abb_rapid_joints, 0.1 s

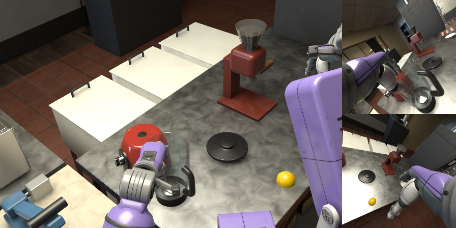R joints 145 25 -67 92 -98 110 -116, 482 -50 409, 0 0 -100, 100 0 0, 96, tips 15 -12 123, 21 106 124, 4 106 125, -13 107 122. L joints 20 54 40 134 65 -72 11, 447 357 206, 47 -7 -88, -87 13 -48, 31, tips 15 -24 124, 21 -70 125, 4 -70 125, -12 -71 122. Torso joints 429. Camera -298 280 977, 78 4 -62, -2 -100 -9
T_ROB_R: MoveAbsJ [144.7,24.6,-66.9,91.9,-97.5,109.6,-115.6], vmax, fine, tool0;
T_ROB_R: g_MoveTo 96.0;
T_ROB_R: Set_thumb [14.9,-12.0,123.1];
T_ROB_R: Set_index [21.1,105.6,124.2];
T_ROB_R: Set_middle [3.9,106.3,125.3];
T_ROB_R: Set_ring [-12.6,106.7,121.6];
T_ROB_L: MoveAbsJ [20.5,53.9,40.2,133.5,65.4,-72.4,11.3], vmax, fine, tool0;
T_ROB_L: g_MoveTo 31.1;
T_ROB_L: Set_thumb [15.0,-23.8,124.5];
T_ROB_L: Set_index [20.9,-69.6,125.2];
T_ROB_L: Set_middle [4.1,-70.1,125.2];
T_ROB_L: Set_ring [-12.4,-70.7,121.7];
Set_torso [428.6];

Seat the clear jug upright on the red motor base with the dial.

T_ROB_L: MoveAbsJ [17.7,50.2,39.5,133.9,62.9,-70.2,8.5], vmax, fine, tool0;
T_ROB_L: g_MoveTo 30.7;
T_ROB_L: Set_thumb [15.1,-23.8,124.5];
T_ROB_L: Set_middle [4.1,-70.3,125.1];
T_ROB_L: Set_ring [-12.5,-71.3,121.7];
